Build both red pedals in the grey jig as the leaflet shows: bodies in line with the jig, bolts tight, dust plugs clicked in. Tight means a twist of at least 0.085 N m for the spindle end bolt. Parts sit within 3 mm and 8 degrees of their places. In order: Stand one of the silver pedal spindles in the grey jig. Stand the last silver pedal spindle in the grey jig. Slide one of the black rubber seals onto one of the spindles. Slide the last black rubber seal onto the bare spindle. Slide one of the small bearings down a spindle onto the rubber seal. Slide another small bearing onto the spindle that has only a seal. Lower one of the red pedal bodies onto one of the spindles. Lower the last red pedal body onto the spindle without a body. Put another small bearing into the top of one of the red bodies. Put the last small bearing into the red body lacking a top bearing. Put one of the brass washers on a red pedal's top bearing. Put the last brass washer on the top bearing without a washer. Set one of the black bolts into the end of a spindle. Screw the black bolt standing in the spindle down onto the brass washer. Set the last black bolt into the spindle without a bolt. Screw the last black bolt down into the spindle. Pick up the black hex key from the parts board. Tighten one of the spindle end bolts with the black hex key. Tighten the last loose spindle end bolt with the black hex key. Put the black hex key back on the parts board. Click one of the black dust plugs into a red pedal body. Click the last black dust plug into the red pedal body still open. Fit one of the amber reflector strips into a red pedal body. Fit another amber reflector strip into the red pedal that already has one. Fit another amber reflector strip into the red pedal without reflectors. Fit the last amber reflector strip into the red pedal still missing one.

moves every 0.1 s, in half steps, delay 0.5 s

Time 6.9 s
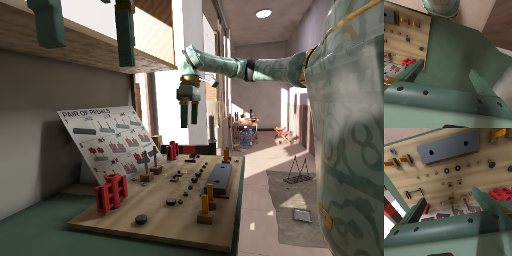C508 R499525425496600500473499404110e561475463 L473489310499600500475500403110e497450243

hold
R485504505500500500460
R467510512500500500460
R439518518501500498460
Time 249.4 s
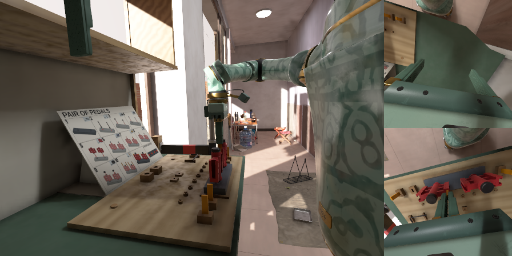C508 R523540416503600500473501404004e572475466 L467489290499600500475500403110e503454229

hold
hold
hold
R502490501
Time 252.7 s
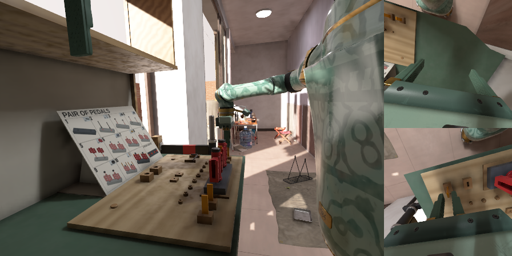C508 R538554464502600499471500404018e607488467 L467489290499600500475500403110e503454229

hold
R501500498500500500482
hold
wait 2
R500490500
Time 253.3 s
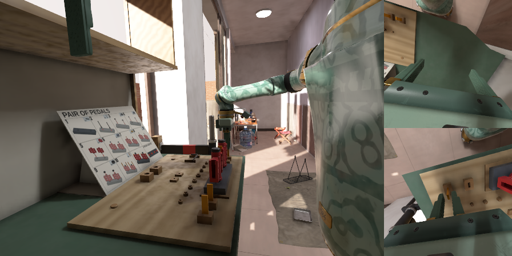C508 R538556464502600499471500404018e607488467 L467489290499600500475500403110e503454229

R500474500
R499456490
R494442475
R486434454
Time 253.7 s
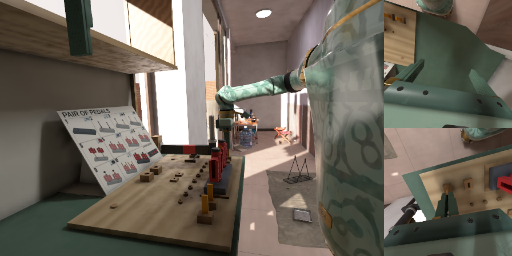C508 R538556464502600499471500404004e607488467 L467489290499600500475500403110e503454229

R479432435
R477432424
R475434416
R475444419
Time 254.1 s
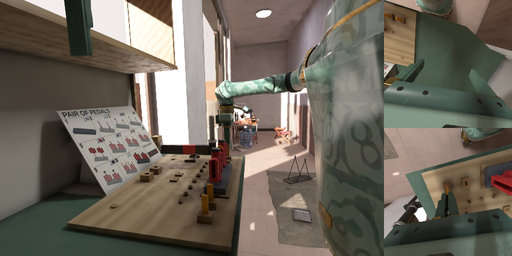C508 R537549463502600500471500404004e608487466 L467489290499600500475500403110e503454229

R478458425
R485478446
R491500469
R497510486
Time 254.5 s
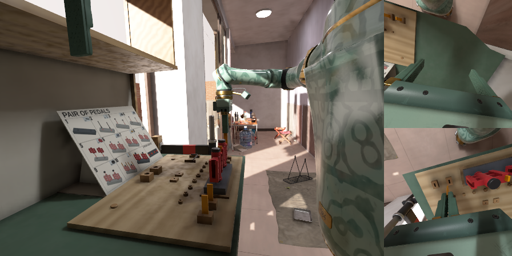C508 R533535449501600500471501404004e603485468 L467489290499600500476500403110e503454229

R499506497499500502500
hold
hold
R501508498501500498500
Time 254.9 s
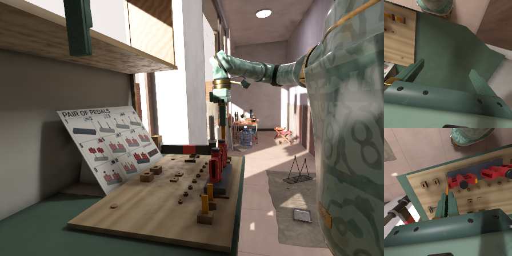C508 R529528436502600501471501404004e592480469 L467489290499600500475500403110e503454229

R500514500
R500516500501500498500
R502512501
hold
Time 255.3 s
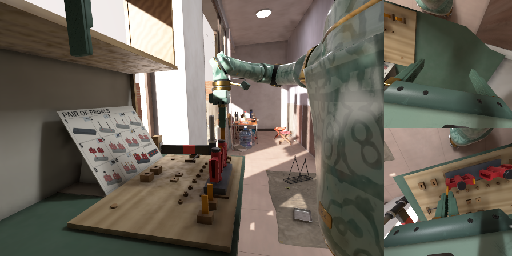C508 R529529435501600500471500404004e591481469 L467489290499600500475500403110e503454229

hold
hold
R500514500500500500507
R500528500
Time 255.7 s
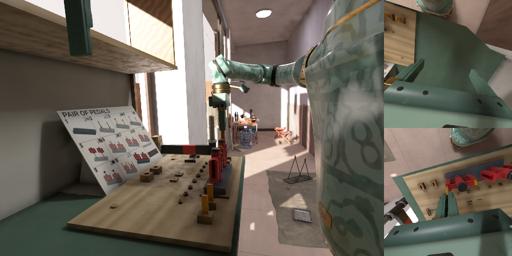C508 R529532435503600501471501404004e590481469 L467489290499600500476500403110e503454229

R500540500
R503544499
R503536499
R500522500
R500510500
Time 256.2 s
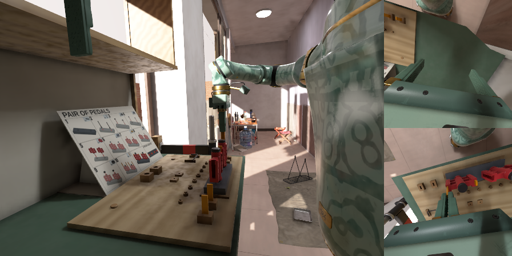C508 R529533435503600501471501404004e590481469 L467489290499600500476500403110e503454229

hold
hold
R501502498500500500515
R501502498500500500514
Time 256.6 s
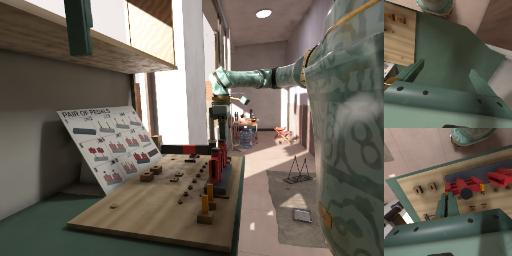C508 R529542435503600501471501404004e590483469 L467489290499600500475500403110e503454229

hold
hold
R502492501
R502484501
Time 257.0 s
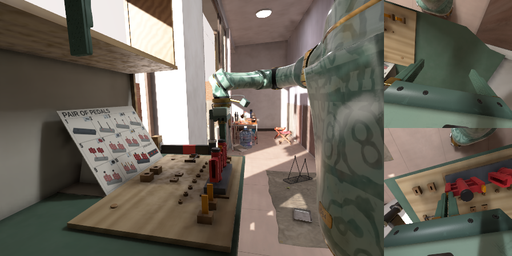C508 R529543435503600501471501404004e590484469 L467489290499600500475500403110e503454229

R501474498
R499462494
R492456479e481478500
R486458451e458472500
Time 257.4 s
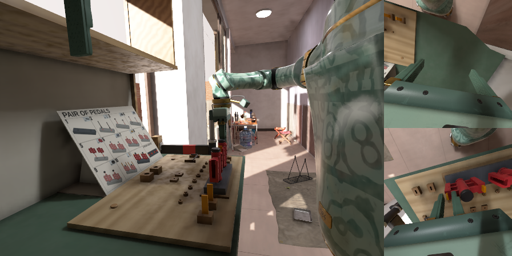C508 R529544435503600501471501404018e590484469 L467489290499600500476500403110e503454229

R480468426e432466495
R473478410e418468491
R471486407498498499500
R473494403497498501500
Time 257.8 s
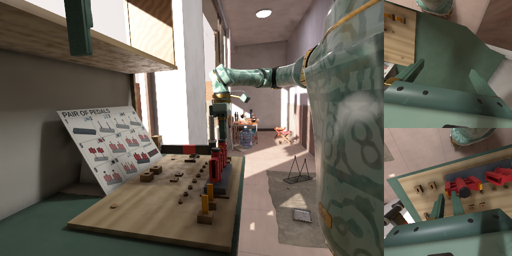C508 R529539435502600501471501404018e590483469 L467489290499600500476500403110e503454229

R474500401
R473506400
R472512402
R470518404
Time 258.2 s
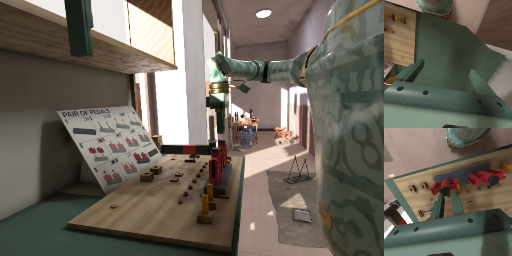C508 R524531421503600501471502404018e577476467 L467489290499600500475500403110e503455229

R471526407
R475536409496498502500
R478548418
R480562433
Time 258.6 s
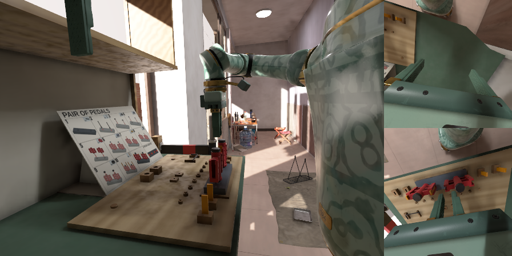C508 R518531400503600502471502404018e555470459 L467489290499600500475500403110e503455229

R485562455499500502500e459550463
R495548478
R500530493
hold
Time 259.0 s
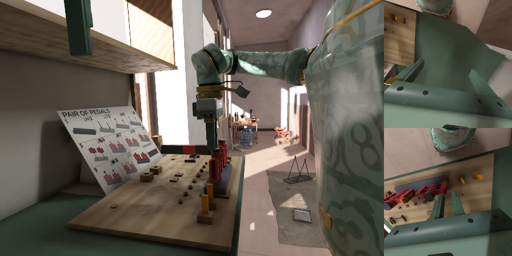C508 R512537380502600502472502404018e536469446 L467489290499600500475500403110e503455229

R500502500
R500500500
hold
hold
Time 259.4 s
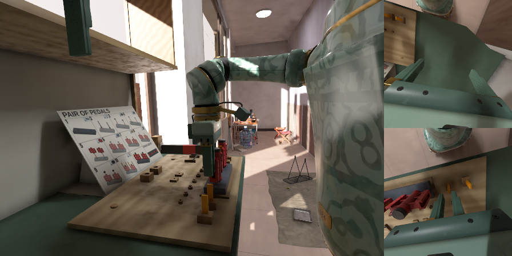C508 R509549370502600502472502404018e527477437 L467489290499600500475500403110e503454229

R500510500500498500500
R500522500500496500500
R500526500
R500520500
R503512499
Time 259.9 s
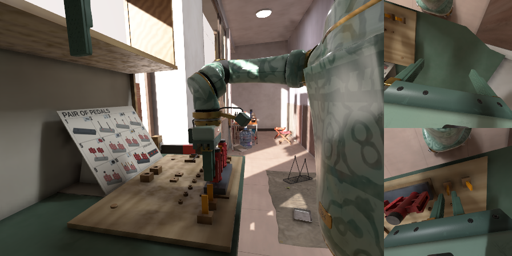C508 R509550370501600501472502404018e526479437 L467489290499600500475500403110e503454229

hold
hold
R500498500
R500498500500500500482
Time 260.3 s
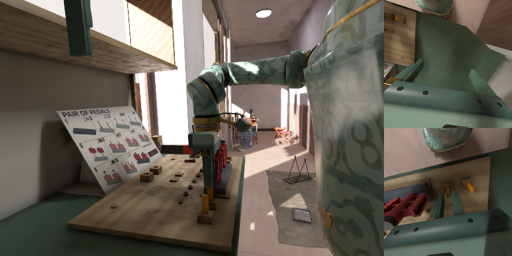C508 R509554370501600501474502403018e526482437 L467489290499600500476500403110e503454229

hold
hold
hold
R500496500
R500482500
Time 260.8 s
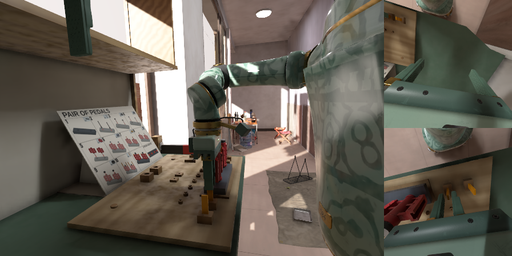C508 R509556370501600501474502403018e526483437 L467489290499600500476500403110e503454229

R502464501
R502438504
R505416510
R510404522
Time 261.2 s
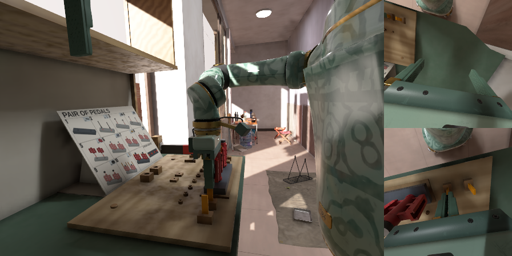C508 R509556370502600501474502403004e526483437 L467489290499600500475500403110e503454229

R514404537500502500500
R519416557
R523430576e572474554
R527450590
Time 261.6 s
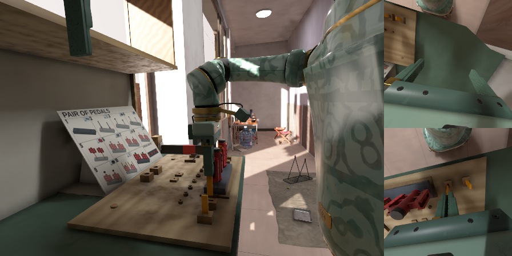C508 R509546371501600501474501404004e527477437 L467489290499600500475500403110e503454229

R530474596
R529502593503502499500
R526524582
R518534551
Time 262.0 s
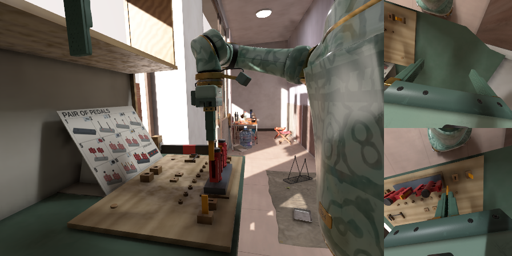C508 R512527380500600500473500404004e537464445 L467489290499600500476500403110e503454229

R508534521
R501522506
hold
hold
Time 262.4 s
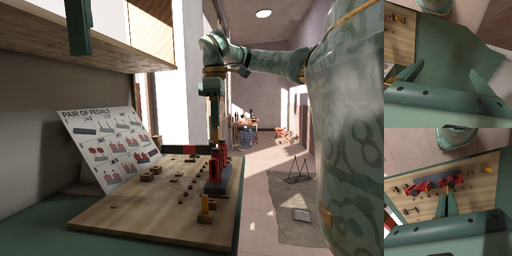C508 R518523400500600500472500404004e555465458 L467489290499600500475500403110e503454229

hold
R500508500499500497500
R500514500
R500516500499502497500
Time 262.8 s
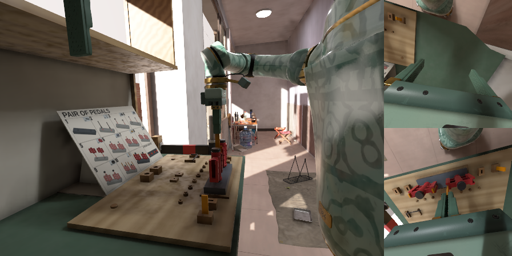C508 R519529404501600501472501404004e561470462 L467489290499600500476500403110e503454229

R503512499
R500506500
R500502500
hold
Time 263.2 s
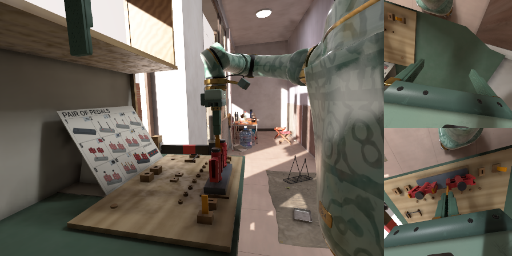C508 R519530405502600501472501404004e561471462 L467489290499600500475500403110e503454229

hold
R502512501500500500507
R502528501
R501540498
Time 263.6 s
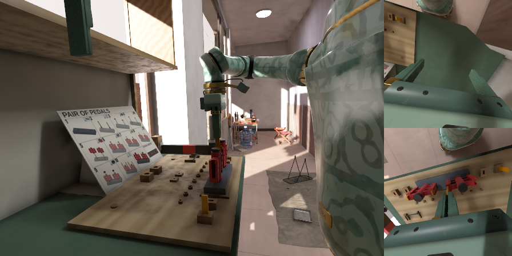C508 R519532405503600500471501404004e560472462 L467489290499600500475500403110e503454229

R501544498
R500536500
R500522500
hold
R503502499
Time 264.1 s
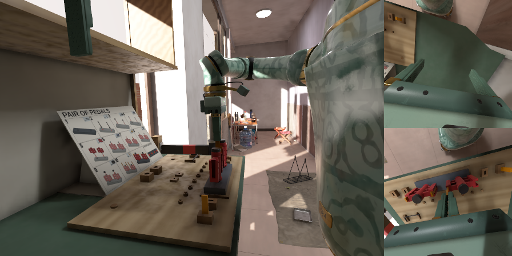C508 R519535405503600500471501404004e560474462 L467489290499600500475500403110e503454229

hold
hold
R500500500498500499514
hold
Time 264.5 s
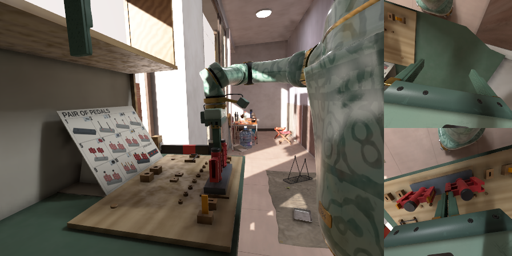C508 R519543405503600500471501404004e559478462 L467489290499600500475500403110e503454229

R501500498500500500500
hold
R500496500
R500484500
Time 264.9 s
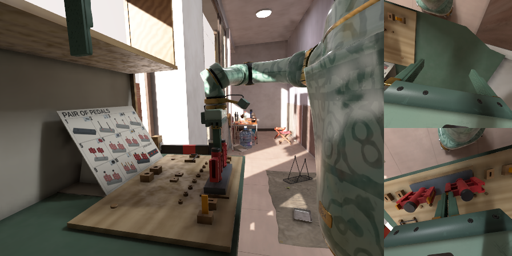C508 R520543405503600501471501404004e559478462 L467489290499600500475500403110e503454229

R501470498
R500460493
R496458481
R487474452
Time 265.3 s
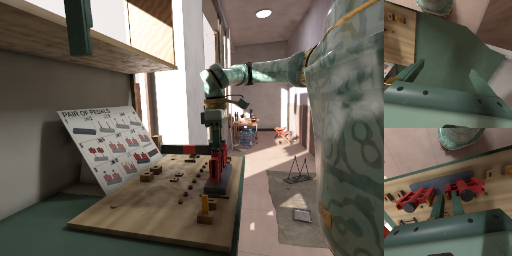C508 R520543404503600500472501404018e559478462 L467489290499600500476500403110e503454229

R478494425500498500500
R473506410
R472512405
R473518403499498502500
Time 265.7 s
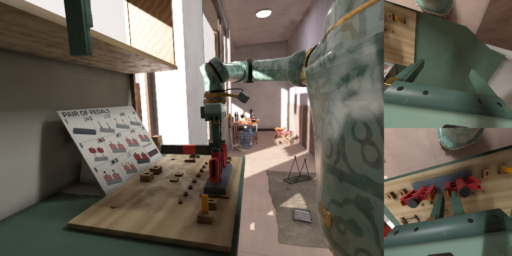C508 R519538404503600500471501404018e559475462 L467489290499600500476500403110e503454229

R474520401
R473522403e428512422
R474526406499500502500e435522419
R477534420
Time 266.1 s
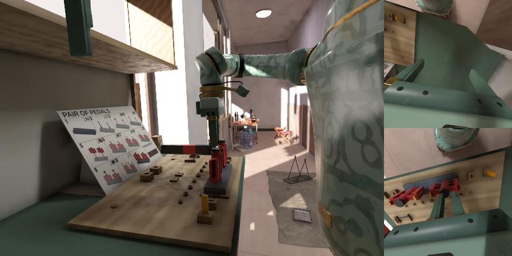C508 R515535390503600501472502404018e545470453 L467489290499600500476500403110e503454229

R483542437498498503500
R491540466
R499534487
R501520498
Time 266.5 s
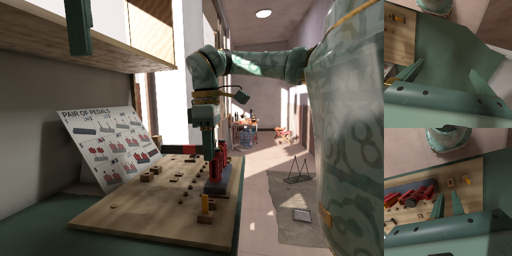C508 R509539370503600502473502404018e527471436 L467489290499600500475500403110e503454229

R500508500
hold
hold
R502510501
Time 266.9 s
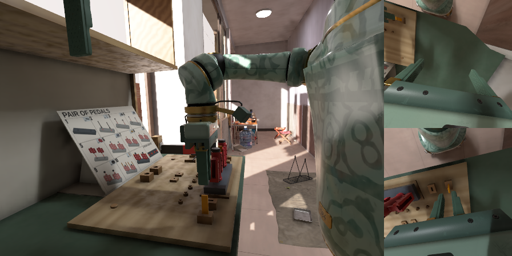C508 R505548356501600502474502403018e519476424 L467489290499600500475500403110e503454229

R500522500
R500524500
R500520500502500501500
R502512501
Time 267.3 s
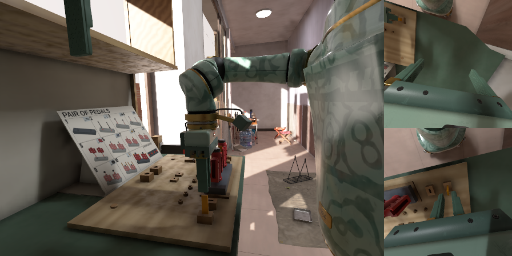C508 R505550356501600501474501403018e519479423 L467489290499600500475500403110e503454229

hold
hold
hold
R500500500500500500482
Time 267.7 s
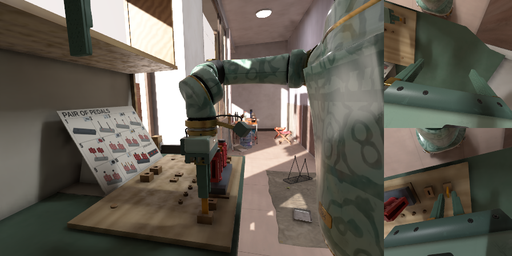C508 R505554356501600501474501403018e518481423 L467489290499600500476500403110e503454229

hold
hold
hold
R500490500
R500474500
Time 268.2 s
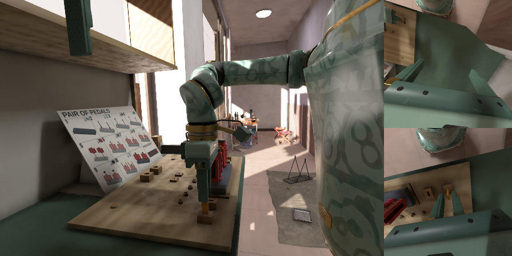C508 R505556356501600502474502403018e518482423 L467489290499600500476500403110e503454229

R505456508
R510444522
R515436545
R519432564e545456561
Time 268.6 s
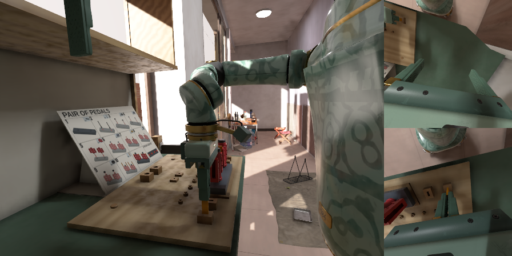C508 R505556356501600502474502403004e518482423 L467489290499600500475500403110e503454229

R525432577e557460571
R526434582501502498500e564468571
R526444580e568474568
R524458571
